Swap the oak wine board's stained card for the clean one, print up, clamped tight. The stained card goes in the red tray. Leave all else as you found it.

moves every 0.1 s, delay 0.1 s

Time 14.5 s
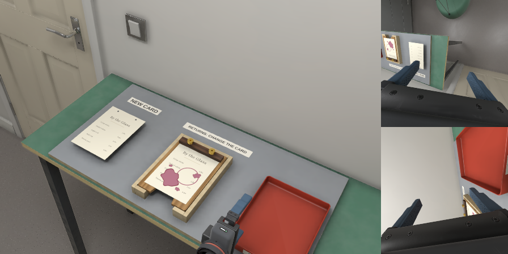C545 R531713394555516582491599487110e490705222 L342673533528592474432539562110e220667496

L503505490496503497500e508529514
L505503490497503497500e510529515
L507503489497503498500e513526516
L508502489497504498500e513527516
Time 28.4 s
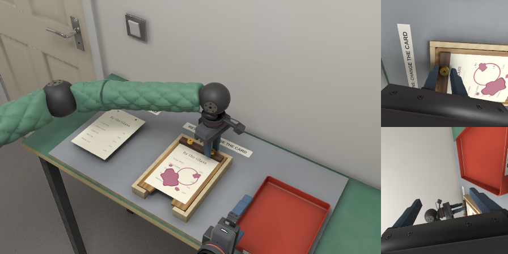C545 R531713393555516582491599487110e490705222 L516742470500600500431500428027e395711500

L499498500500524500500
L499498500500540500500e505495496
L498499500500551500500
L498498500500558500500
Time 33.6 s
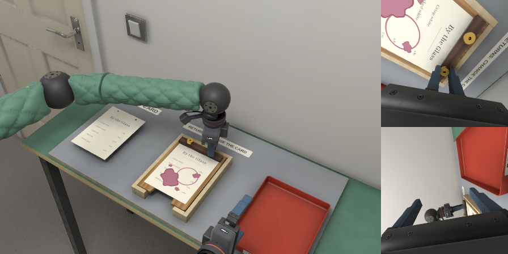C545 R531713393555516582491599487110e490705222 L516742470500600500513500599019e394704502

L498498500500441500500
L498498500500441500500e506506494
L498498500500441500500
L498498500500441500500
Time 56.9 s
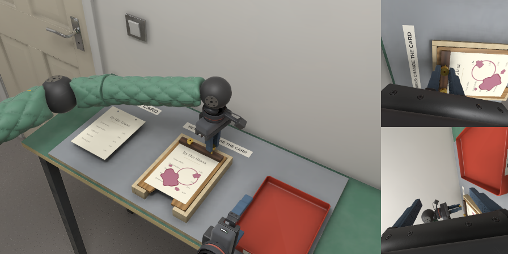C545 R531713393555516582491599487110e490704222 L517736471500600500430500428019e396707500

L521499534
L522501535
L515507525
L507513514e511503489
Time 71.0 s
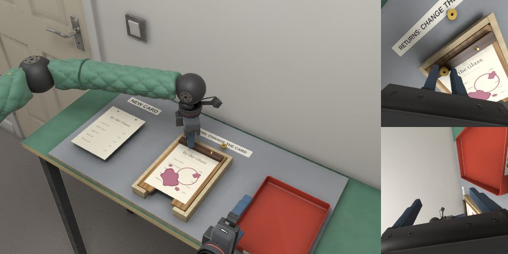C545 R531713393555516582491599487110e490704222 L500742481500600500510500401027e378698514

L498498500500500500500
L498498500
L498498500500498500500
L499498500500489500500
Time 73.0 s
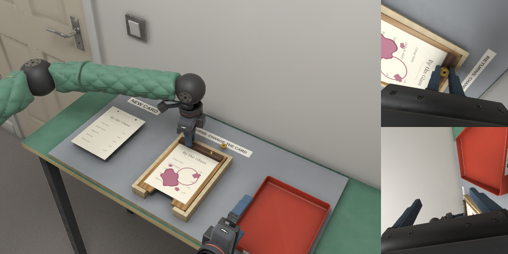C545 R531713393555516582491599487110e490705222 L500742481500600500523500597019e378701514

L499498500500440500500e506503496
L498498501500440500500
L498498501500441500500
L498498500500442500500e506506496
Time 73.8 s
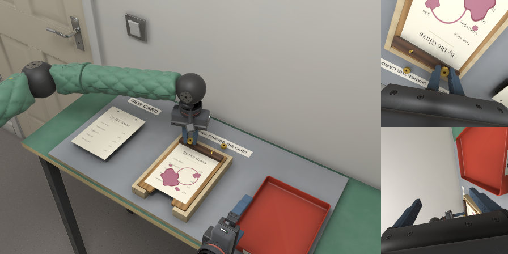C545 R531713393555516582491599487110e490705222 L500742481500600500401500514019e378703513

L498498500500443500500
L499498500500453500500
L498498500500466500510
L498498500500481500508
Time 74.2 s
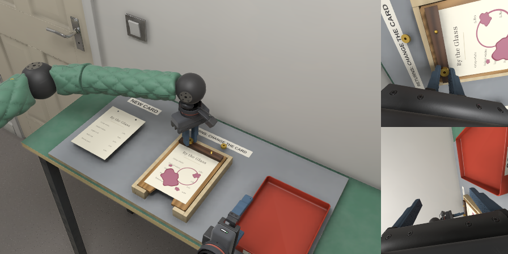C545 R531713393555516582491599487110e490705222 L500742481500600500416500446019e378704513

hold
L499499500
hold
hold
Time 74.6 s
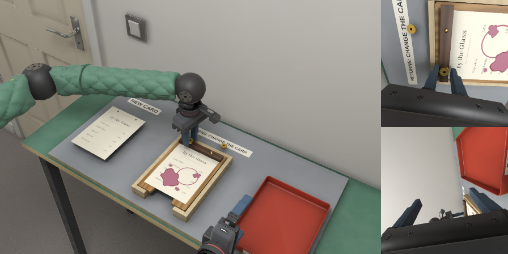C545 R531713393555516582491599487110e490705222 L500741481500600500430500428027e378705513

hold
L498498500500511500500
L498498500500524499500e506498497
L499498500500539499500
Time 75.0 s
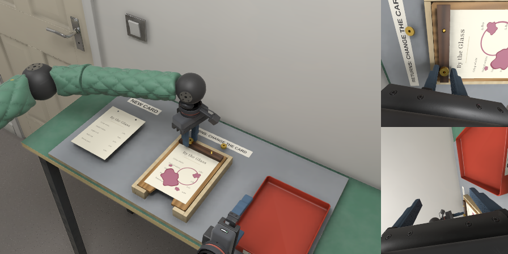C545 R531713393555516582491599487110e490705222 L500742481500600500427500432027e378705513

L499498500500551500500
L499499500500557500500e507499496
L499499500500559500500
L498498501500559500500
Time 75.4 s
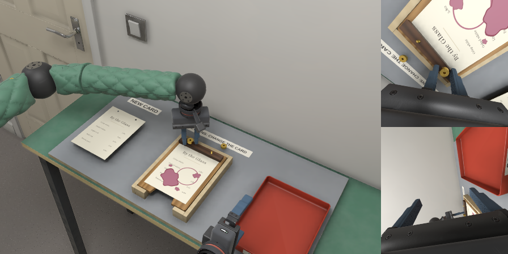C545 R531713393555516582491599487110e490705222 L500742481500600500400500502027e378703513

L498499500500559500500e505498497
L498498500500559500500
L498498500500560500500
L499498500500560500500e506502496
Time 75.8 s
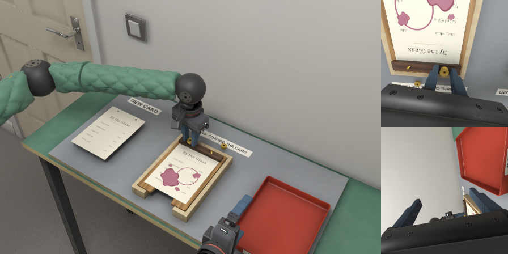C545 R531713393555516582491599487110e490705222 L500741481500600500434500575027e378701514

L499499500500560500500
L499499500500559500500e504499497
L498500500500560500500
L499497500500559500500e505497497
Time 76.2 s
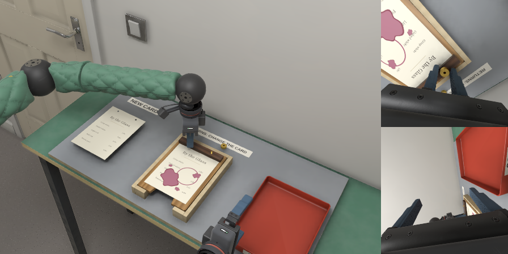C545 R531713393555516582491599487110e490704222 L500742481500600500502500600027e378701514

L499498500500560500500
L498498500500560500500
L498498500500560500500e504502497
L498498500500559500500
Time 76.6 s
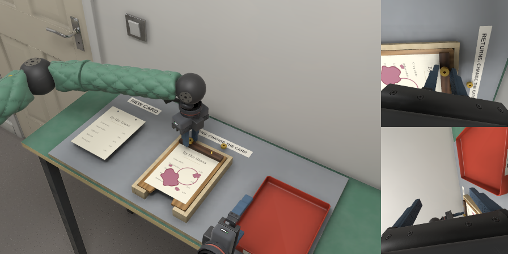C545 R531713393555516582491599487110e490705222 L500741481500600500582500558027e378700514

L499498500500559500500e507499496
L499500500500559500500
L499498500500559500500e504501497
L498498500500559500500
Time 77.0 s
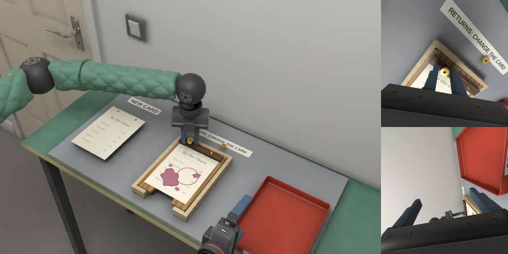C545 R531713393555516582491599487110e490705222 L500742481500600500599500489027e378699514

L498498500500559500500e505498497
L498499500499559500500
L499498501500557500500
L499499500500548500500
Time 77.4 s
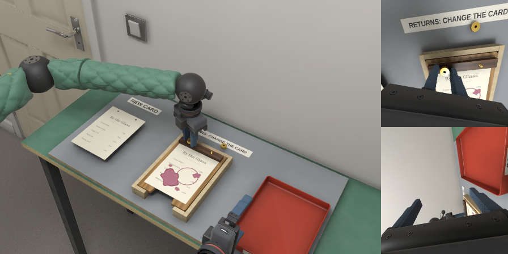C545 R531713393555516582491599487110e490705222 L500741481500600500559500419027e377698514

L499499500500534500500e507501496
L498499500500518500500
L498498500500507499500
hold
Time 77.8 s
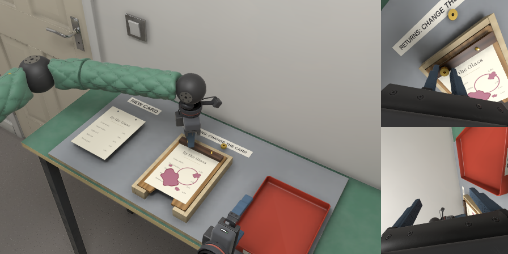C545 R531713393555516582491599487110e490705222 L500742481500600500510501401027e378698514

L499498500500500500473
hold
hold
hold
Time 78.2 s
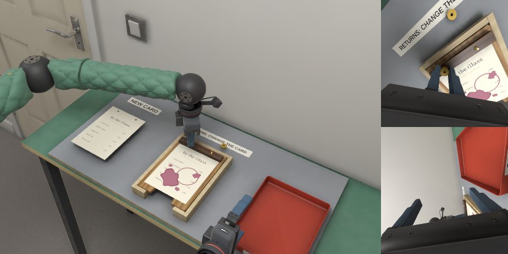C545 R531713393555516582491599487110e490705222 L500741481500600500510500400019e378698514

L498499500500498500500
L498499500500489500500
L498499500500477500500
L498499500500461500500e507503496
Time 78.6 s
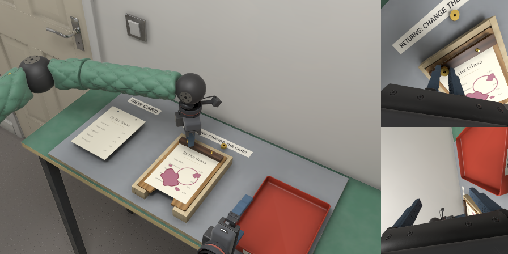C545 R531713393555516582491599487110e490705222 L500741481500600500516500401019e378698514

L498498500500448500500
L498498500500443500500e507503496
L499499501500440499500
L499498501500441499500e505503497
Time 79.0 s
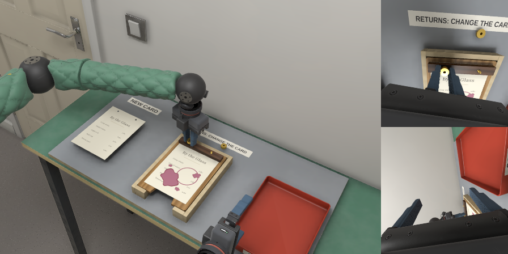C545 R531713393555516582491599487110e490705222 L500741481500600500573500431019e378698514

L499498500500441500500
L499499500500440500500
L498499500500440500500e507504496
L498498500500440500500
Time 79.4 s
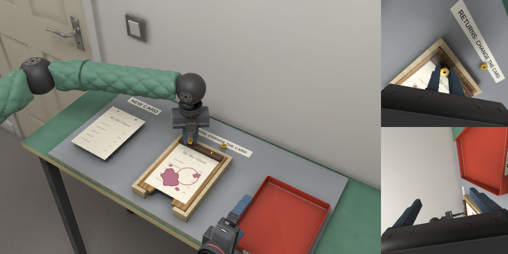C545 R531713393555516582491599487110e490705222 L500741481500600500598500519019e378699514

L498498500500441500500
L498499500500441500500e507505496
L498499500500440500500
L498499500500441500500
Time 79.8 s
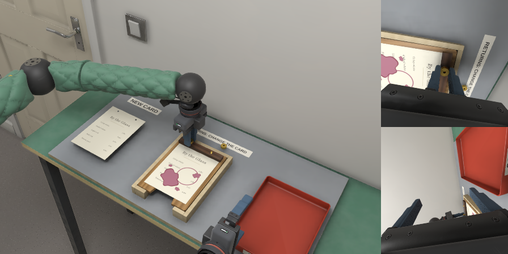C545 R531713393555516582491599487110e490705222 L500741481500600500561500579019e378700514

L498498500500440500500e507503496
L498498500500441500500
L498498500500440500500
L498498500500441500500e506506496
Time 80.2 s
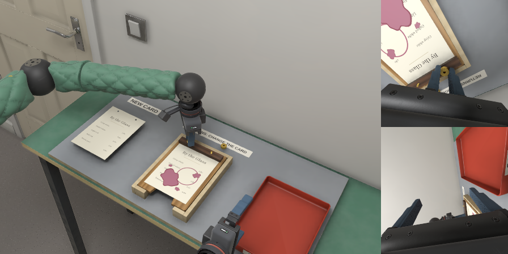C545 R531713393555516582491599487110e490705222 L500741481500600500472500596019e378701514

L498498500500441500500
L498498500500440500500e507502496
L498498500500440500500
L499498500500440500500
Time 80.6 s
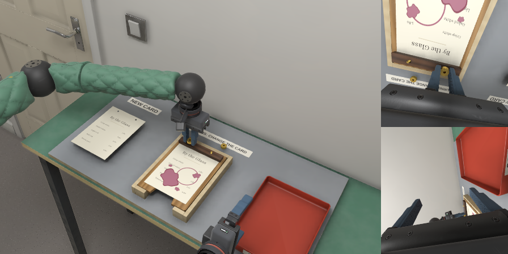C545 R531713393555516582491599487110e490704222 L500741481500600500415500553019e378702514

L499498500500441500500e508506495
L498499500500440500500
L498498500500444500500e506504496
L498498500500454500500
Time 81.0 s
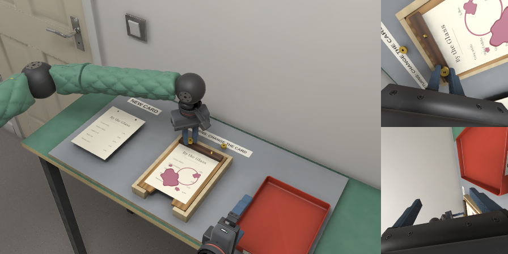C545 R531713393555516582491599487110e490705222 L500741481500600500407500463019e378703514

L499499500500465500510
L499499500500481500508
L499499500500493500500
hold
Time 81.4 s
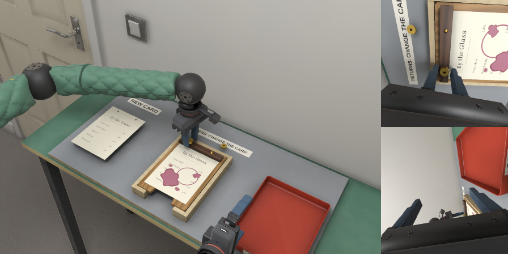C545 R531713393555516582491599487110e490705222 L500741481500600500430500428028e378704513

hold
hold
L498498500500511500500
L498498500500524500500e505499497
L498498500500540500500
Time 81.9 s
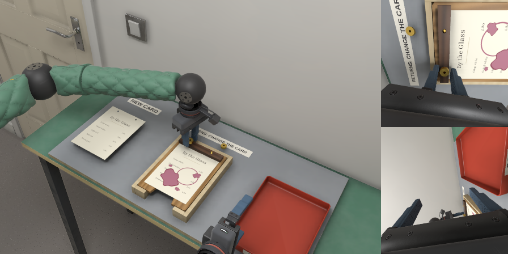C545 R531713393555516582491599487110e490705222 L500741481500600500423500436027e378704513

L499498501499551500500
L499498500499558500500e505497497
L499499500500559500500
L498498500500559499500
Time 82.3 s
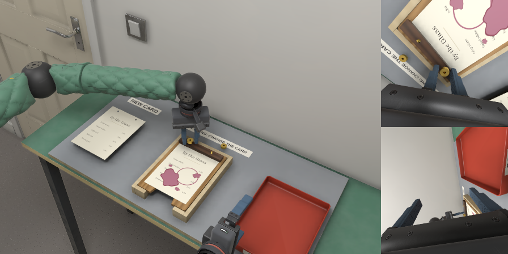C545 R531713393555516582491599487110e490705222 L500741481500600500400500502027e378703513

L498499500500559500500e504502497
L498498501500559500500
L499498500500559500500e507497496
L499499500500559500500
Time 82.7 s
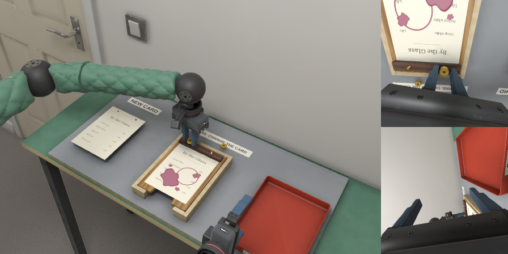C545 R531713393555516582491599487110e490705222 L500741481500600500435500576027e378702514

L499498500500559500500
L498499500500559500500e505499497
L498498500500560500500
L498498500500559500500
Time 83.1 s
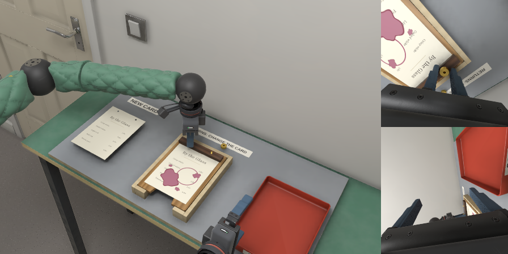C545 R531713393555516582491599487110e490705222 L500741481500600500512500599027e378700514

L499498500500559500500e506502496
L499499500500559499500
L499498500500559499500e505500497
L498500500500559500500
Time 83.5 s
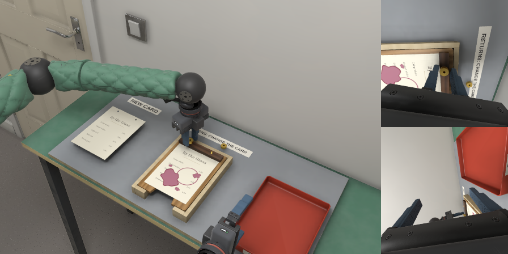C545 R531713393555516582491599487110e490704222 L500741481500600500582500558027e378700514

L499498500500559500500e507499496
L499499500500559500500
L498497500500559500500
L498498500500560500500e505499497
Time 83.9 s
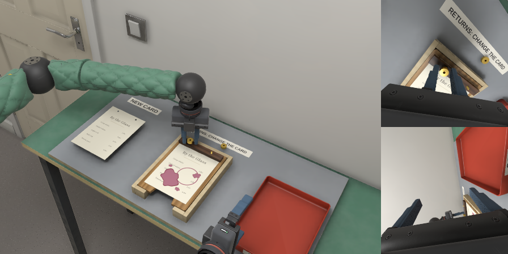C545 R531713393555516582491599487110e490704222 L500741481500600500598500478027e378699514

L498498500500559500500
L499498500500559499500
L499499500500557500500e507502496
L498499500500548500500
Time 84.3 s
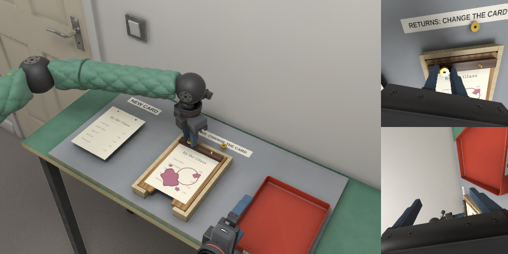C545 R531713393555516582491599487110e490705222 L500741481500600500549500413027e378698514

L498499500500533500500
L498498500500518499500
L499498500500507500500
hold
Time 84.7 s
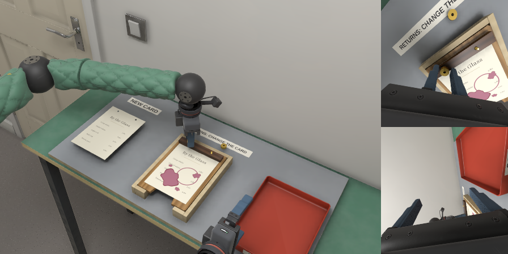C545 R531713393555516582491599487110e490705222 L500741481500600500510500401027e377698514

L499499500500500500473
hold
hold
hold
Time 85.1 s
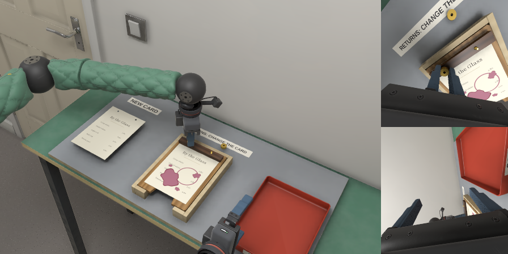C545 R531713393555516582491599487110e490705222 L500741481500600500510500400019e378698514

L498498500500498500500
L498498500500489500500
L498498500500477500500e507501496
L498498500500461500500
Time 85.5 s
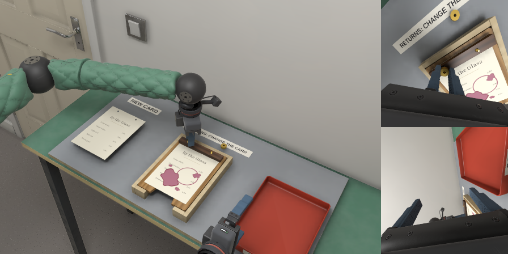C545 R531713393555516582491599487110e490705222 L500741481500600500519500402018e378698514

L498498500500448500500e507502496
L498498500500442500500
L499498500500440500500e506504496
L499498500500441500500
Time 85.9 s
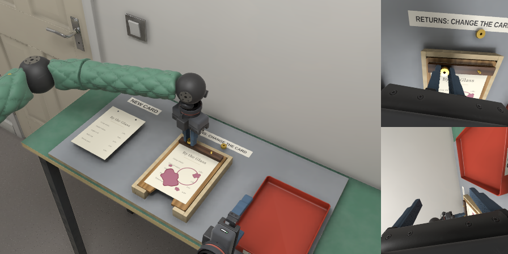C545 R531713393555516582491599487110e490705222 L500741481500600500580500439018e377698514

L499498500500441500500e506504496
L498498500500441500500
L498498500500441500500e507503496
L498498500500440500500
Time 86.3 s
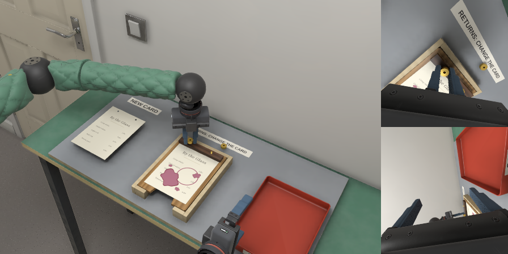C545 R531713393555516582491599487110e490704222 L500741481500600500598500518018e378699514

L499498500500441500500e507502496
L499498500500441500500
L499498500500440500500
L499498500500440500500e506505496
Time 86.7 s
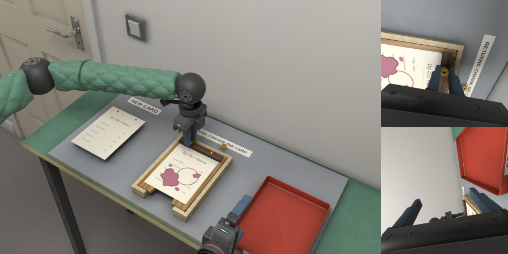C545 R531713393555516582491599487110e490705222 L500741481500600500552500586018e378700514

L498498500500442500500
L498498500500441500500e507503496
L498498500500441500500
L499498500500441500500e506505496
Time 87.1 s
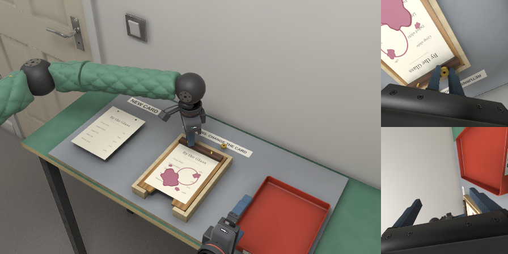C545 R531713393555516582491599487110e490705222 L500741481500600500482500598018e378701514

L499498500500440500500
L499498500500441500500e506503496
L498498500500442500500
L498498500500440500500
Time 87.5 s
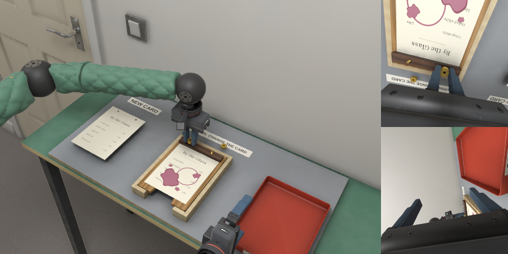C545 R531713393555516582491599487110e490705222 L500741481500600500410500544018e378702514

L498498500500441500500e506506496
L498498500500440500500
L498498500500443500500e506505496
L499498500500453500500
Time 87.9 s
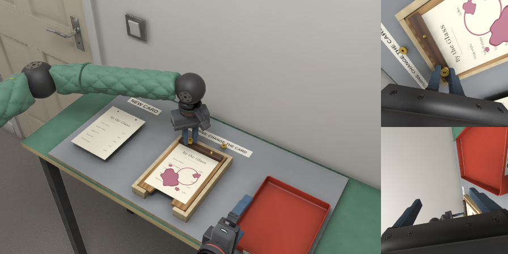C545 R531713393555516582491599487110e490705222 L500741481500600500407500462018e378703514

L499498500500466500510
L498498500500481500509
hold
hold
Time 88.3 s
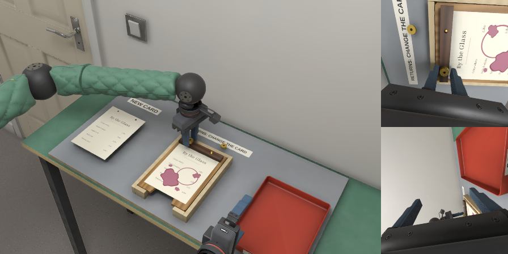C545 R531713393555516582491599487110e490705222 L500741481500600500431500428027e378704513

hold
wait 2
L499499500500511500500e505497497
L499499500500524500500
L499498501500540500500
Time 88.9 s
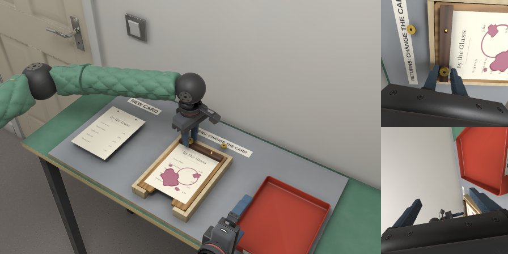C545 R531713393555516582491599487110e490705222 L500741481500600500430500429027e378704513

L498498500499552500500
L498499500499557500500e505499497
L499499500500558500500
L499498500500559499500
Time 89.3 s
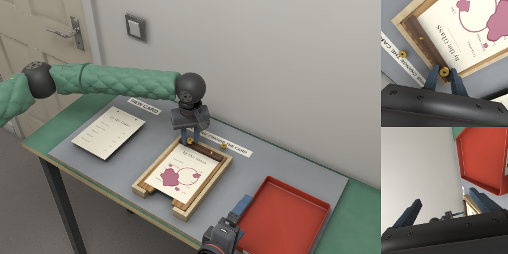C545 R531713393555516582491599487110e490705222 L500741481500600500400499491027e378703514

L498499500500558500500e505499497
L498498501500560500500
L499498500500559500500
L499498500500559500500e507499496
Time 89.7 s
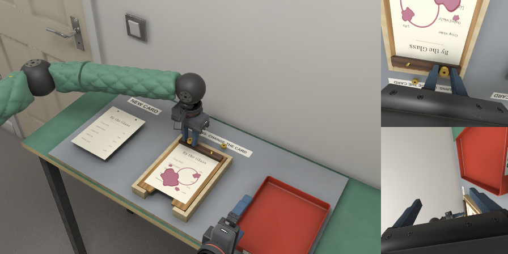C545 R531713393555516582491599487110e490705222 L500741481500600500427500568027e378701514

L499498500500559500500
L498498500500559500500
L498499500500559500500e504502497
L498498500500559500500
